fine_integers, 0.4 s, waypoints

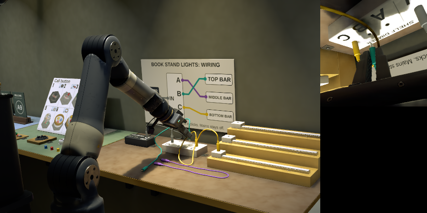R 650 46 79, 65 -23 -72, 33 94 0, 10. Base. Camera -545 -829 497, 75 63 -20, 63 -77 -7
64987,4589,7895,4032,23467,-1583,980,0,0,0

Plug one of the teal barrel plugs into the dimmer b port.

64726,4765,6961,4032,23480,-1572,9,1,-11,1
